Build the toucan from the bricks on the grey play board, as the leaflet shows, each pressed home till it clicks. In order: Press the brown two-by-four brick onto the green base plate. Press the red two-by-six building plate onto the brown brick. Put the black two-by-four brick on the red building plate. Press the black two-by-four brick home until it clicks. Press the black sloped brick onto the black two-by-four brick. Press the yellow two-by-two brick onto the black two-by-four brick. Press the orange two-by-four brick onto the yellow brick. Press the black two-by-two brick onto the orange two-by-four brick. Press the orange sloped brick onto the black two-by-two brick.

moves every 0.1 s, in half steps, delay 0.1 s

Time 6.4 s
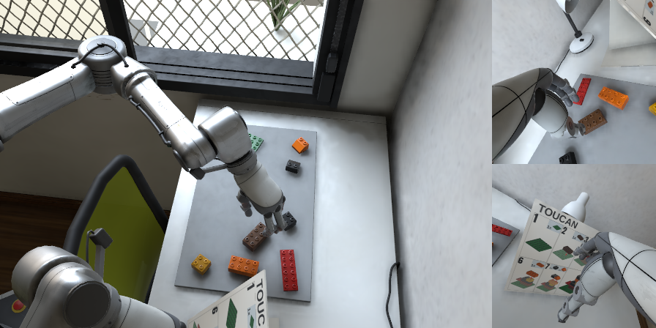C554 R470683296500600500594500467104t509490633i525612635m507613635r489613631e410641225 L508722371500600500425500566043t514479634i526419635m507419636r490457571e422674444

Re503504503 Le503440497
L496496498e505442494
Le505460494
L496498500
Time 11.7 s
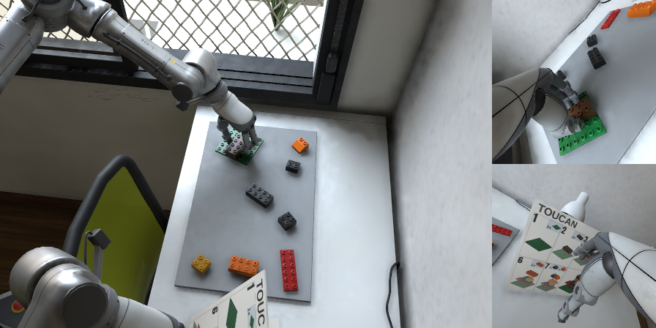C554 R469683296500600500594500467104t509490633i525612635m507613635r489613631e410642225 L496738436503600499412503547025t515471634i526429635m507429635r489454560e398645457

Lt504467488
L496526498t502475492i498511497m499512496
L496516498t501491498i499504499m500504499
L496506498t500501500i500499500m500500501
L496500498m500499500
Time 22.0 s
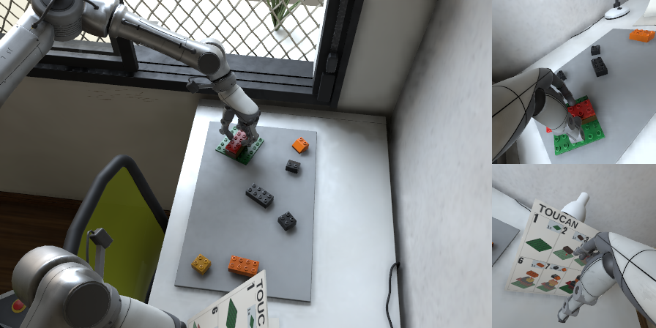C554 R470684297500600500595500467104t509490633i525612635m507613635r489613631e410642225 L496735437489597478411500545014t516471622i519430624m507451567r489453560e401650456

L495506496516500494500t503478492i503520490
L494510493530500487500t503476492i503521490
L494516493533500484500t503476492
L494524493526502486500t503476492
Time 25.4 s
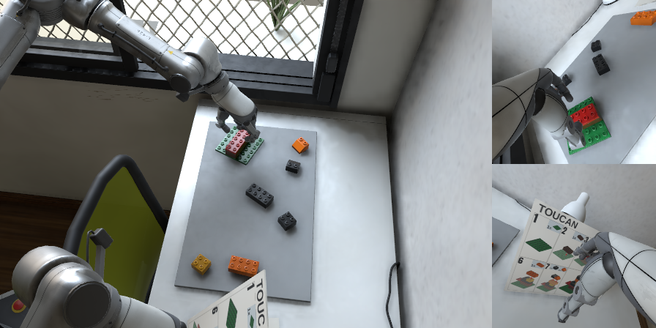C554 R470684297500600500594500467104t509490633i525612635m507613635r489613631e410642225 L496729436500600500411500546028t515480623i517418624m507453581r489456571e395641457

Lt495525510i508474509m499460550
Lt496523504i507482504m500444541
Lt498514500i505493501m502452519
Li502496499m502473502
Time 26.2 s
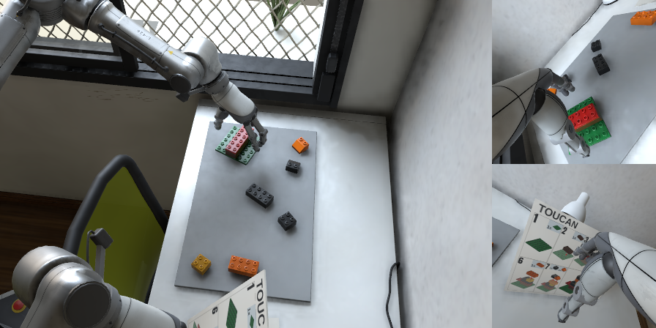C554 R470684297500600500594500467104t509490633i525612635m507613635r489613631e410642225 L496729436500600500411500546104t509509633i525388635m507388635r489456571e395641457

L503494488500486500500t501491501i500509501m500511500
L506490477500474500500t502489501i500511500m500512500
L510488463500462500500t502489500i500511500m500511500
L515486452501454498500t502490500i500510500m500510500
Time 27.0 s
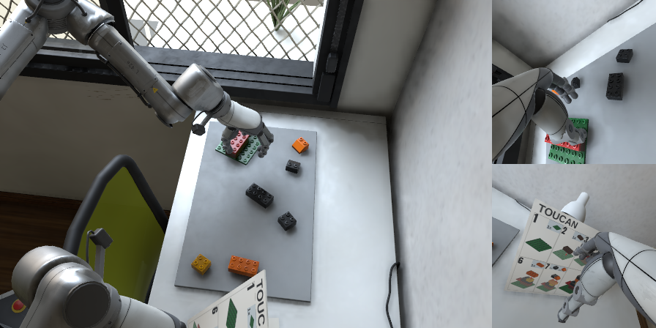C554 R470684296500600500594500467104t509490633i525612635m507613635r489613631e410642225 L502727421499600500400499492057t513486634i525412636m507413635r489456571e399646457

L529506427501424498500t500497500i500505500m500504500
L529514427501424498500t500498500i500503500m500502500
L526516433502432501500t500498500m500503500
L520518441502442501500t501489499i500506499m500506499r500500498
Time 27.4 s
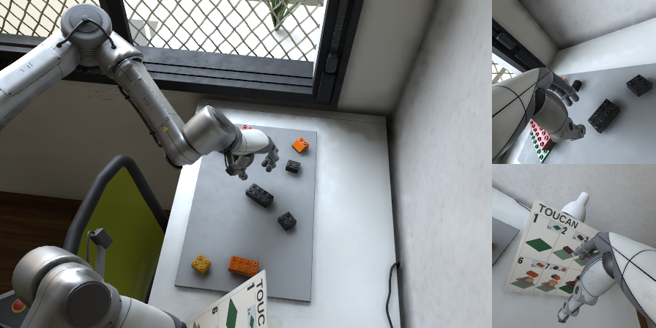C554 R470684297500600500594500467104t509490633i525612635m507613635r489613631e410641225 L509729407501600499419500442045t514480634i525419636m507419635r489456571e415661450

L511514457502460501500t500501500i500501500m500501500r500500501
L505510476502478501500t500502500m500499500e535522466
L500504491502490501500
L497500497i500499500
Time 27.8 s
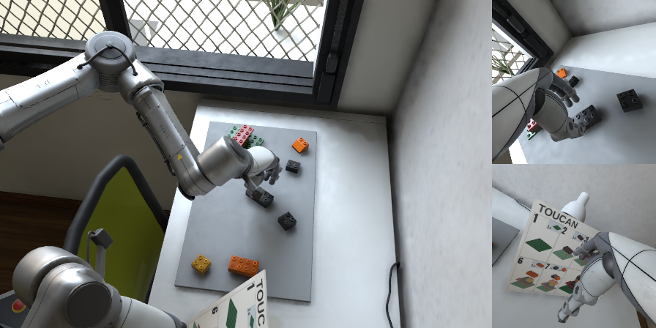C554 R470684296500600500594500467104t509490633i525612635m507613635r489613631e410641225 L511732400501600500436500423042t514479634i525420635m507420635r489456572e427671440

hold
hold
L498500499
L494514499499500502500
L492528499t500499500i500502500m500501500
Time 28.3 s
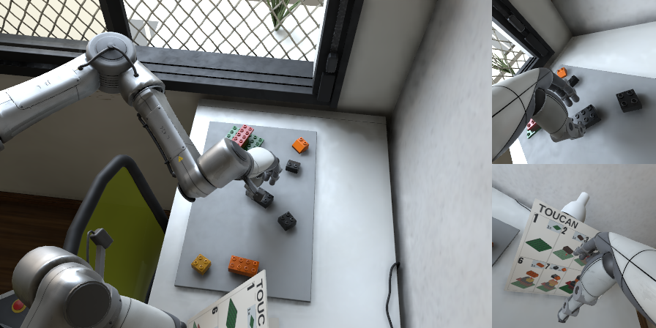C554 R470684296500600500594500467104t509490633i525612635m507613635r489613631e410641225 L511732400500600500436500423043t514479634i525420635m507420635r489456572e427671439

L492530499t501496500i500505500m500505500
L496524500i500505500
L498512499t501496500i500505500m500505500
Lt501497500i500505500m500505500
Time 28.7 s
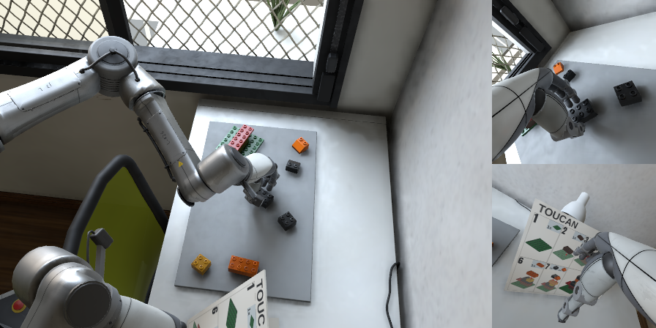C554 R470684297500600500594500467104t509490633i525612635m507613635r489613631e410641225 L510738400499600500436500423036t514476634i525424635m507424635r489456572e427674439

L496498498t500497500i500505500m500505500
Lt500497500i500505500m500505500
Lt500501500i500501500m500505500
L497496501500502500500t501490498i499505498m500504498r500500498
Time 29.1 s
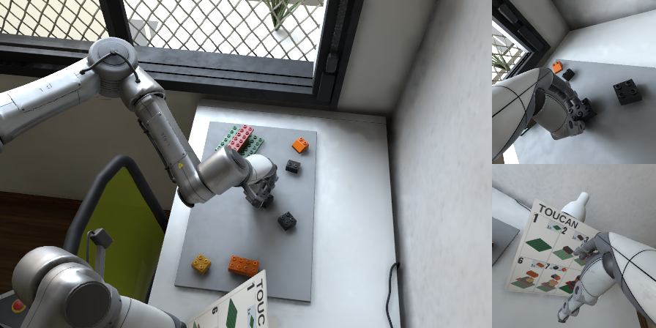C554 R470684296500600500594500467104t509490633i525612635m507613635r489613631e410641225 L510739400500600500437500423029t515474634i526429636m507429635r489456572e427674439

L494490508500510500500t502477494i499511497m499509496r500500497
L489480519500522500500t503466489i498515495m499513494r500500497
L483466538500544500500t503469489r500500497
L475458555498562499500t503468489i498517495m500515494r500500497
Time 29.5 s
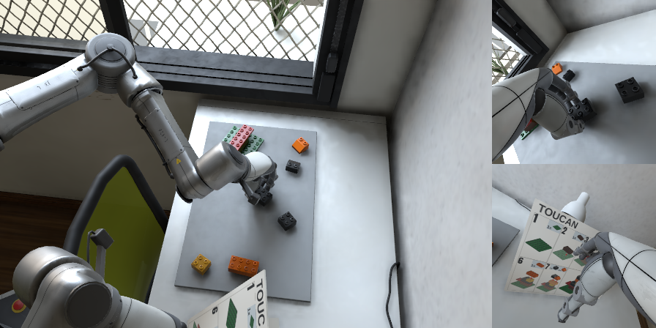C554 R470684296500600500595500467104t509490633i525612635m507613635r489613631e410641225 L510738402499600500431499428026t515472634i526430635m506430635r489456569e425672442

L471454568498574499500t503469489r500500497
L469454572498578499500t503469489r500500497
L470460570498578499500t503469489r500499497
L471468568498578499500t503469489r500499497
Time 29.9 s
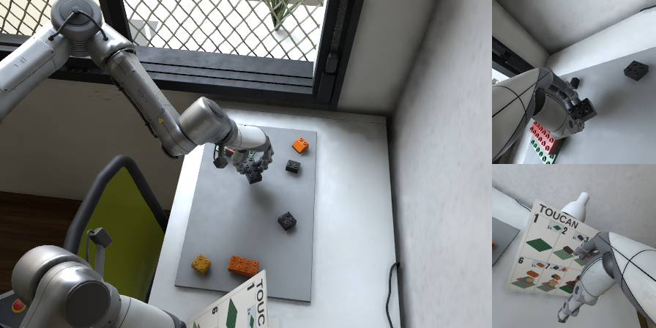C554 R470683297500600500595500467104t509490633i525612635m507613635r489613631e410641225 L505730414499600500405499469025t515472634i527430636m508430635r489456565e408655454

L474480563498572499500t503469489r500499497
L478490558498562499500t503469489r500499497
L478500554498556499500t503469489
L479506550498552499500t503469489r500499499
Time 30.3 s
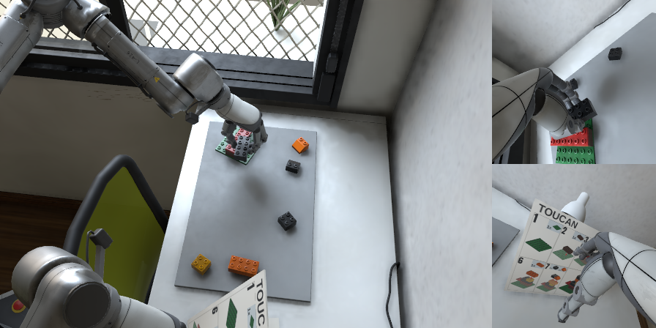C554 R470684296500600500594500467104t509490633i525612635m507613635r489613631e410641225 L500726427499600501402499520025t515472634i527431636m508430635r489455562e396642457

L481508542498548499500t503468489
L487506523500532500500t503468489
L494504508500514500500t503468489
Lt503468488
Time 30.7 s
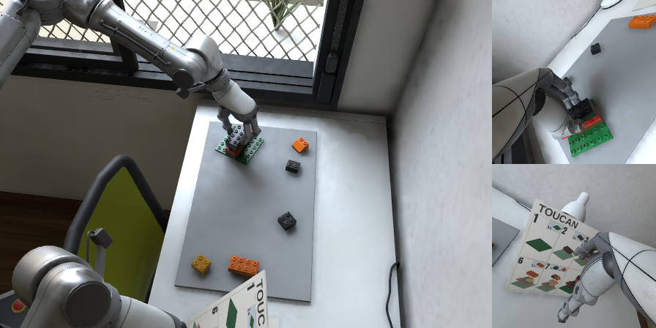C554 R470684297500600500595500467104t509490633i525612635m507613635r489613631e410641225 L497728436500600500413500550025t515472634i527431636m508430635r489454560e396640457

Lt504468488
Lt504468488
Lt504469489
L496498498t504469489
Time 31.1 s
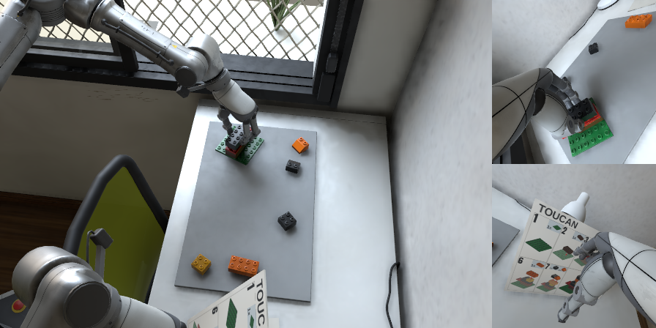C554 R470684296500600500594500467104t509490633i525612635m507613635r489613631e410641225 L496728436500600500414500551025t515472634i527430636m508430635r489454560e396641457

L496502500499498502500t504469489
L496506500499496502500t504469489
L497506501t504469489
L496506498t504469489
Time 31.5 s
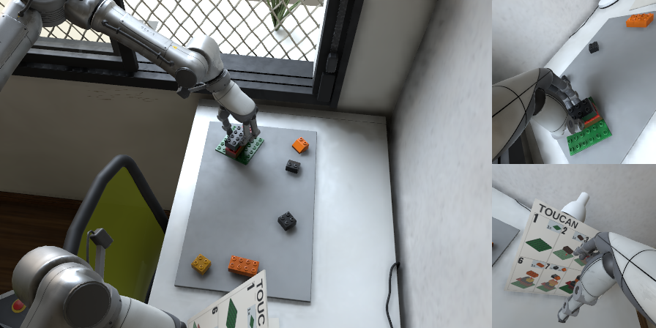C554 R470684297500600500594500467104t509490633i525612635m507613635r489613631e410641225 L496730437499600499413499549025t515472634i527430636m508430635r489454560e396641457

L495504496t504469489
L495504496t504469489
L497512497t504469489
L496522498t504469489
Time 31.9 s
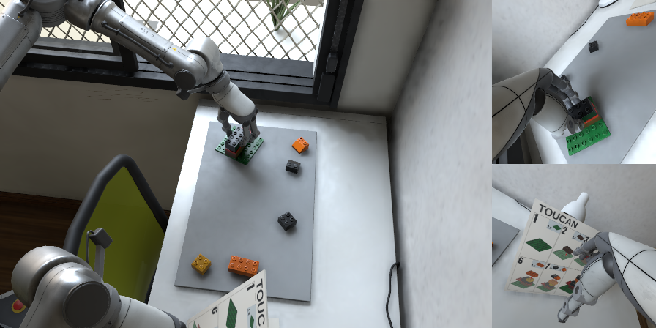C554 R470683296500600500595500467104t509490633i525612635m507613635r489613631e410641225 L496730436499600499413500549025t515472634i527431636m508430635r489454560e396641457

L496530498t504468489
L496536498t503468489
L496534500t503468489
L496526500t503468489
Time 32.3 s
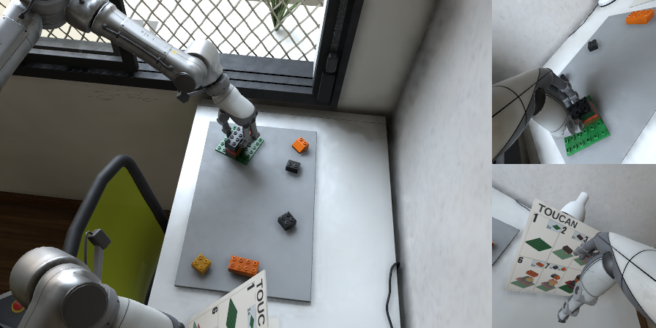C554 R470683296500600500594500467104t509490633i525612635m507613635r489613631e410641225 L496732436500600499413500549025t515472634i526431635m508431634r489454560e397643457

Lt503468489
Lt503468489
L496502500t503468489
L496500500t503468489
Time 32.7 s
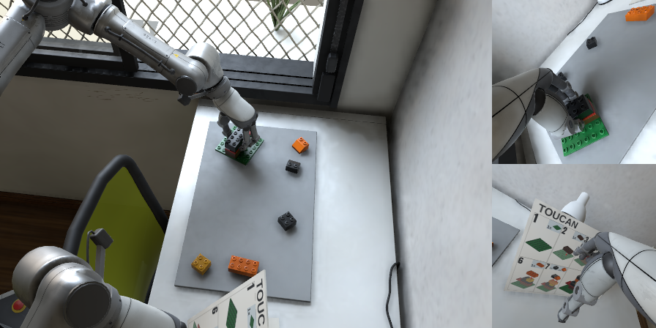C554 R470684296500600500594500467104t509490633i525612635m507613635r489613631e410641225 L496734436499600499413500549025t515472634i526431635m508431634r489454560e398644457

L496496498t503468489
L496492498t503468489
L496492498t503468489
Lt502474490i498513496m499514495
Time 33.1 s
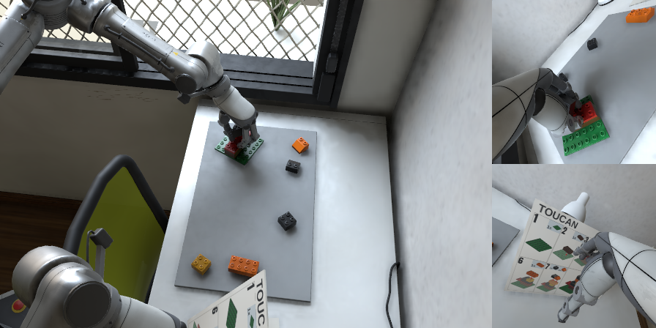C554 R470683296500600500594500467104t509490633i525612635m507613635r489613631e410641225 L496733436499600499413500549014t516465633i526437634m507433634r489454560e397643457

Lt503473490
L496500500t502473490
Lt503473489
L496496500505498504500t502473489
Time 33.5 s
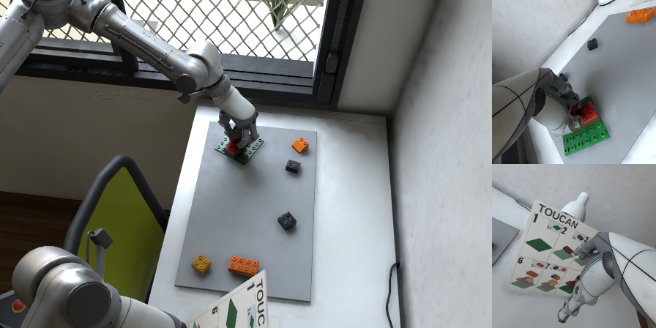C554 R470684296500600500594500467104t509490633i525612635m507613635r489613631e410641225 L496733436499600499413500549010t516463633i526438634m508435635r489454560e397643457

L496482500518494508500t503474489i497514495m498516493
L495468502526492510500t503474489
L496472500517494506500t503473489
L496488498506496501500t503474489m500516492
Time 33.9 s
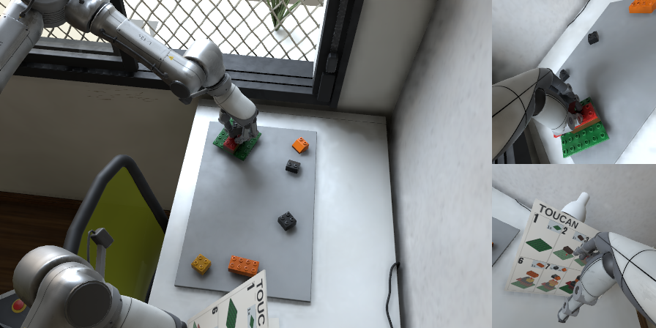C554 R470684297500600500595500467104t509490633i525612635m507613635r489613631e410641225 L496729437494599511411490545007t517461633i525441634m506436636r489454560e397642457

L498502499t503474489m500516492
L499506502t503474489
L499504502t502476489m498513493
L500504500t502476489
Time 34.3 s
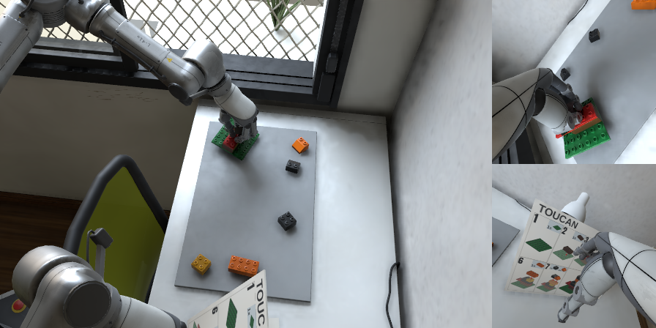C554 R470684297500600500595500467104t509490633i525612635m507613635r489613631e410641225 L496730438494599511411489544003t517459632i525442634m507438635r489454560e397642457

L498510499t502476489
L498520499t502476489
L497526497t502475489
L497526497t503474488
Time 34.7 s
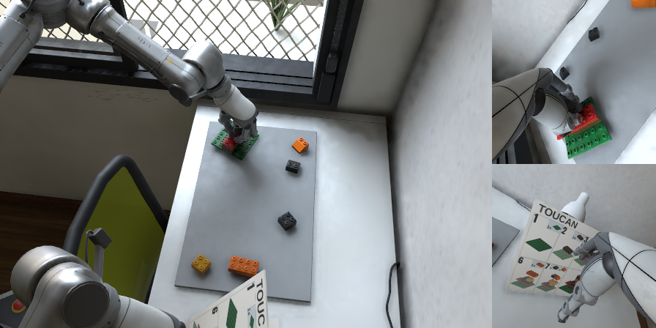C554 R470683297500600500595500467104t509490633i525612635m507613635r489613631e410641225 L495732438494599511411490544003t516463633i524445632m506442633r489454560e397642457

L500520496t503472488
Lt503471488
Lt503471488
Lt503471488
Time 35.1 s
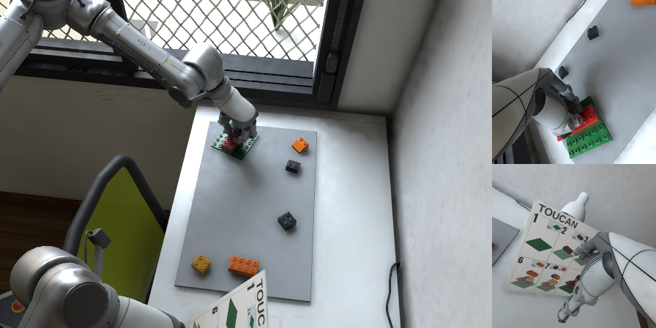C554 R470683296500600500595500467104t509490633i525612635m507613635r489613631e410641225 L495732438494599512411489544003t516464633i524447632m506443632r489454560e398643457

L499516497t503471488
L499510497t503471488
L499502497t503471488
L500498496t503471488
L500494496t503471488
Lt503471488
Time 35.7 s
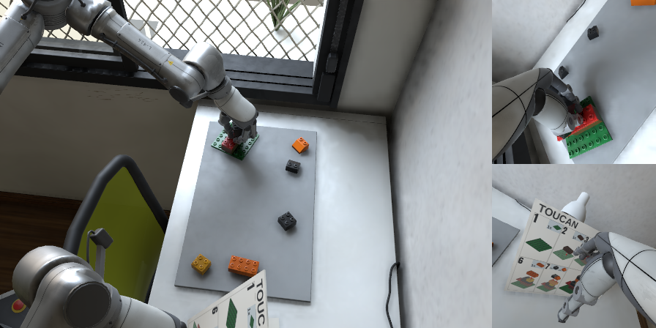C554 R470684297500600500594500467104t509490633i525612635m507613635r489613631e410642225 L496732438493599511411489544003t516464633i524446632m506443633r489454560e398643457

L497496497t503472487
Lt503472488
Lt503472488
L496496500496500498500t503473488
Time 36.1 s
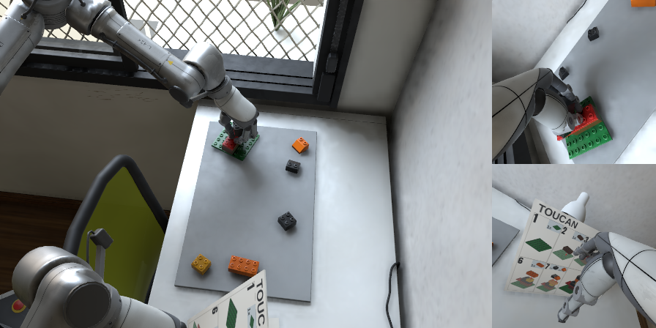C554 R470684296500600500594500467104t509490633i525612635m507613635r489613631e410641225 L496732437494599511411489544003t517462633i524445632m506442633r489454560e397643457

L492492507483500490500t503473488
L490488517471500482500t503473488
L489484524466500478500t503473488
L493486516477498483500t502474488
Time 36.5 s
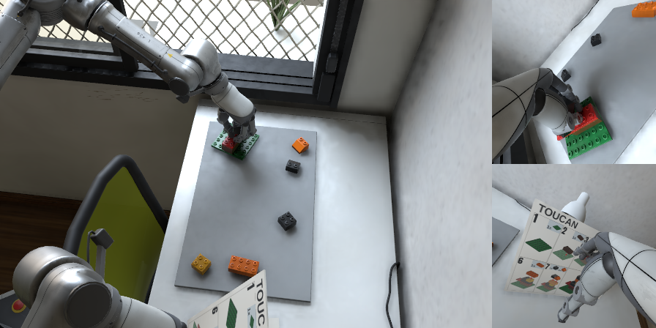C554 R470684296500600500594500467104t509490633i525612635m507613635r489613631e410641225 L495731439500600500410500544002t517461633i525444633m506440634r489454560e395640457

L498494505t502475489
L500502500t501480491i498512495m500508497
L499504497t501481491m500507498
L497504501t501481491
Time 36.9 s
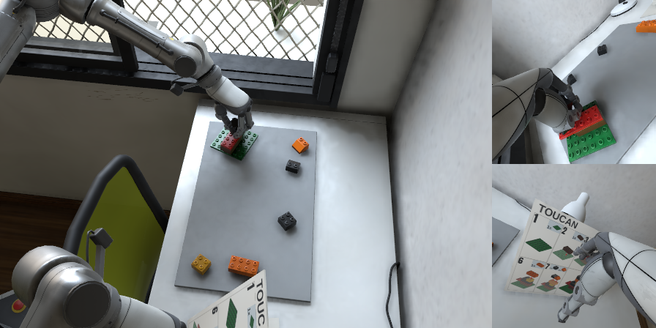C554 R470684296500600500594500467104t509490633i525612635m507613635r489613631e410641225 L495730440507599490410511543000t518452630i525444633m506447630r489454561e394639457

L498504504t502480491i496512496
L498512504t502480491m500507497
L497520501t502480491i496513495
L497526501t502479490i497514494m499508497
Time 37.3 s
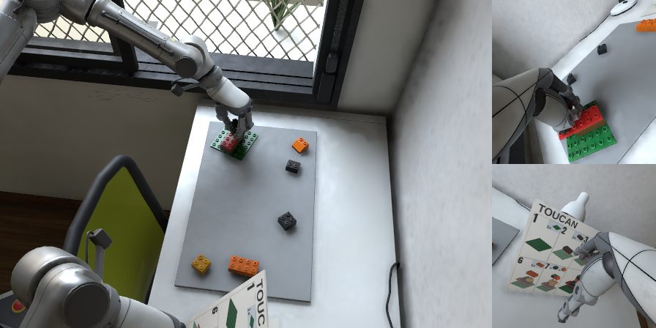C554 R470683296500600500594500467104t509490633i525612635m507613635r489613631e410641225 L495731440507599490410511543000t518452631i525444635m506448631r489454560e394640457

L497528503t502478489i497515493
L497530503t502479490i496515494m499508496
Lt502479490m500508496
Lt502479490
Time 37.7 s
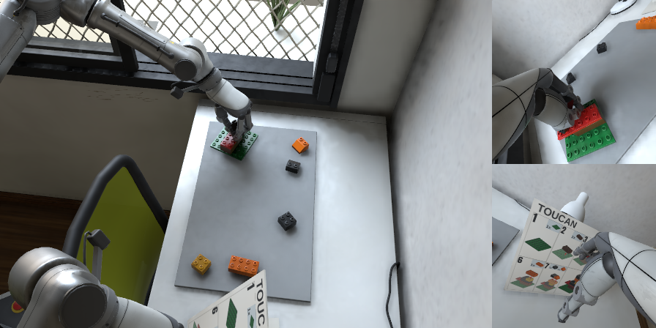C554 R469683296500600500594500467104t509490633i525612635m507613635r489613631e410641225 L495732440508599491411511543000t519451630i527444635m506449632r489453560e395641457

Lt502480490
L497528501t502480490
L497518501t502480490
L497508501t502480490
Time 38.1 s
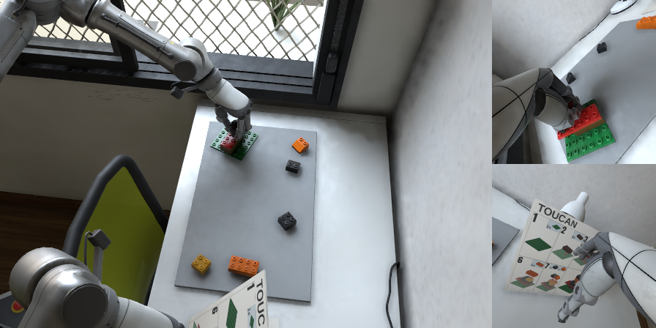C554 R469683296500600500594500467104t509490633i525612635m507613635r489613631e410642226 L495732440508599491410511543000t519451630i525443635m508450631r489453560e395641457

L497500501t502479490
L497492501t502479490
L497492501t502478490i497517493
Lt502477489
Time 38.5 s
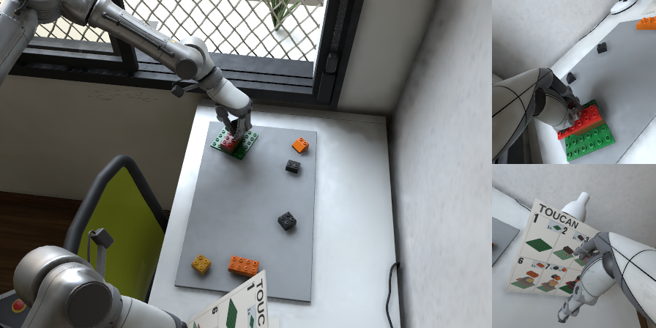C554 R470684297500600500595500467104t509490633i525612635m507613635r489613631e410642225 L495731441507599490410510543000t518452631i525444635m507450631r489453560e394640457

Lt501482492i497512495m498505498
Lt501484494i495509497m498504499
L498496499t501484493m499505498
L498492499t501485493i495511495
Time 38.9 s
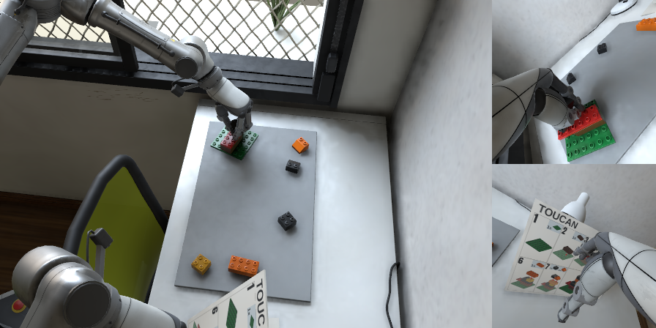C554 R470683297500600500595500467104t509490633i525612635m507613635r489613631e410641225 L495731441507599490410511543000t518451632i527444636m506449633r489453560e394639457

L496486498t502484493i495513495m500506497
L496476498t502484493
L496468498t502484493
L500464491501502503500t502483493
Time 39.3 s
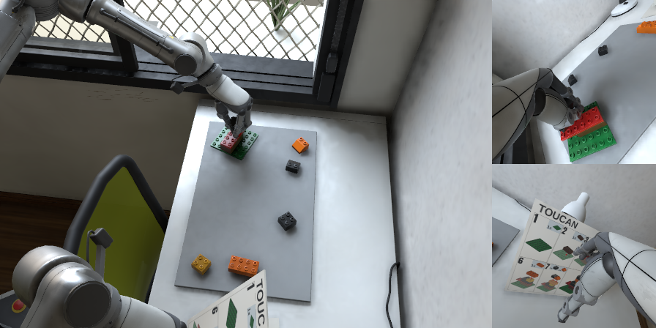C554 R470684297500600500594500467104t509490633i525612635m507613635r489613631e410641225 L495728441507599490410511543000t518452632i526445636m507450633r489453560e393638457

L501468478502504505500t502483492
L503476460507508510500t502482492
L505486441509512515500t503482492
L509498418511516520500t503482492
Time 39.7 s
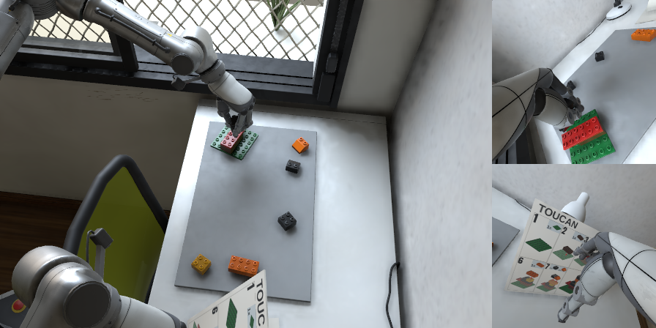C554 R470684296500600500594500467104t509490633i525612635m507613635r489613631e410641225 L495723435502600493412505547000t518452632i526445636m507450633r489453560e393637457

L510510406513518526500t503482492e558552489
L511526399514520526500t503482492e575562479
L511538399514520526500t503482492
L508546409513518524500t503482492
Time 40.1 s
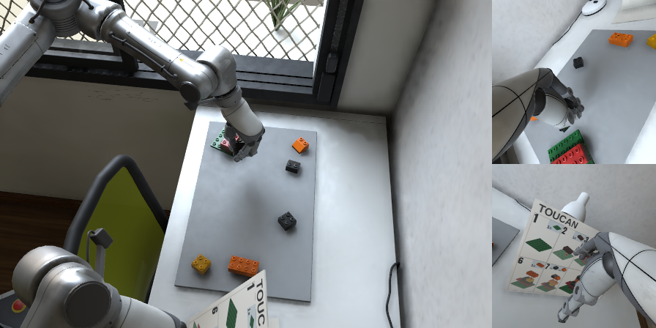C554 R470684297500600500594500467104t509490633i525612635m507613635r489613631e410642225 L497726417483599503420485558000t518452632i526445636m507450633r489453560e403646455

L507544422511516518500t503482492
L503542444509512513500t503482492
L501536465505506509500
L499526484503502503500
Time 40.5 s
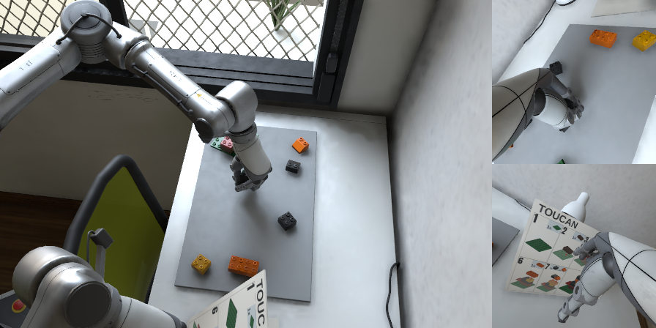C554 R470684296500600500594500467104t509490633i525612635m507613635r489613631e410641225 L498736403471595513429470563000t518452632i526445636m507450633r489453560e417657448

L498518495
L497510497
L496506498i496513494
hold
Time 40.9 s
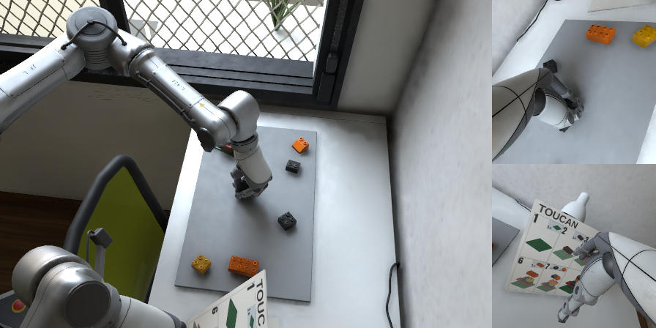C554 R470683297500600500595500467104t509490633i525612635m507613635r489613631e410641225 L498740401471595514429469564000t518452632i526445636m507450633r489453560e419660447

Lt504480491i495513494
Lt504478490i495514494m498507496
Lt505476488i495516493m498508495
Lt504479490i497514495m499507496
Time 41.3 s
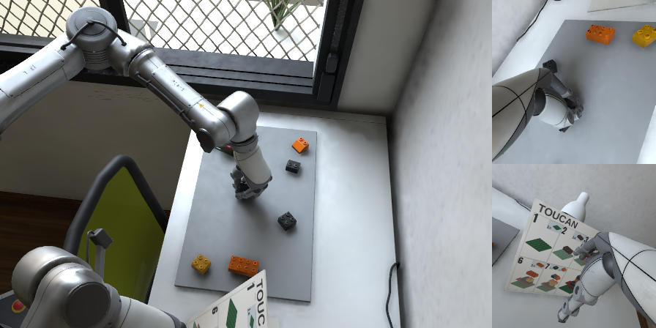C554 R470684296500600500594500467104t509490633i525612635m507613635r489613631e410641225 L498740401471595514429469564000t518451632i526444636m506450633r489453560e419660447

L498496499t501492497i498505498m500503498
L498494499t500501500i499500500m501500500
L499494497i499499500m500499500
L499494497t500500499i500497501m501498500
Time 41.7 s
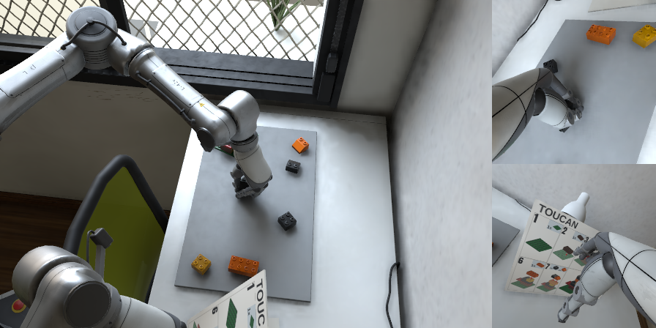C554 R470684297500600500595500467104t509490633i525612635m507613635r489613631e410642225 L498739402471595514429469564000t518454632i526444636m507451633r489453560e419660447

L499494497t500500499i499498499m500497500
L499492497t500502500i500496500m500496500
Lt498509501i499492498m500488502r500501502
L499494497t497518502i500493499m500485503r500500505
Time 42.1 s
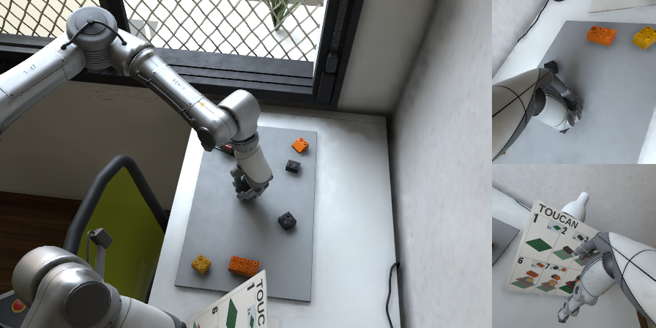C554 R470684297500600500594500467104t509490633i525612635m507613635r489613631e410641225 L499739401471595514429469564000t518454631i525440636m507449631r489453561e419660447

L499494497t496522502i500489500m501480504r500501507
L499494497t497516501i501489500m500484502r500501507
L499494497t498512500i500488500m499486501r500502505
L499494497t498509501i500489500m499489500r500502503
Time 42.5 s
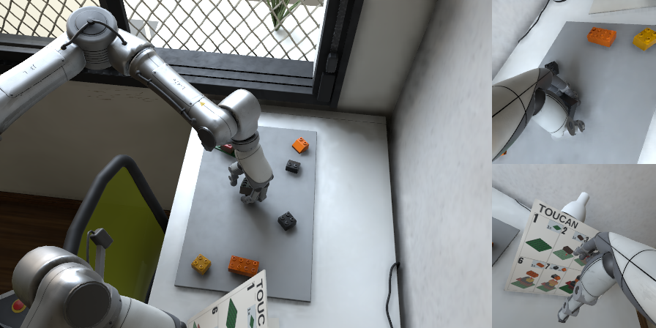C554 R470684296500600500594500467104t509490633i525612635m507613635r489613631e410641225 L499738401471595514429469564032t514476634i525427635m507427636r489455569e419660446

L499492497t498510500i500489500m500490500r500501502
Lt498510500i500489500m500489500
L498494499i500492500
L498494499t499503500
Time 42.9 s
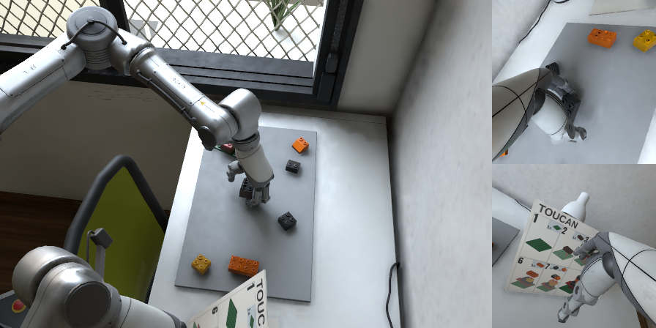C554 R470684296500600500594500467104t509490633i525612635m507613635r489613631e410641225 L499737401471595514429469564058t512488634i525413635m507414635r489456571e419660446

L499494497m500497500
L499494497t500498500
L499494497
L499494497t500499500
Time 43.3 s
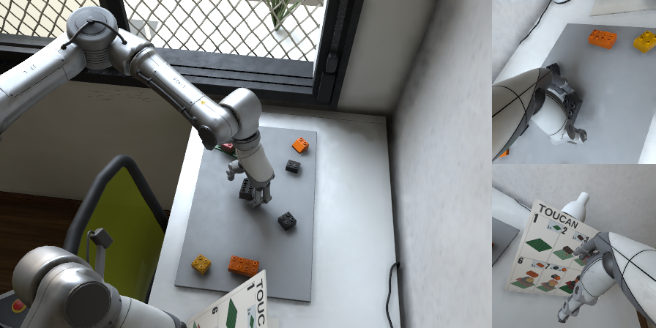C554 R470684296500600500594500467104t509490633i525612635m507613635r489613631e410641225 L499737401471595514429469564062t512489634i525411636m507410635r489456571e419660446

L499494497
L498494499
L496490500496500494500
L496486500492500483500
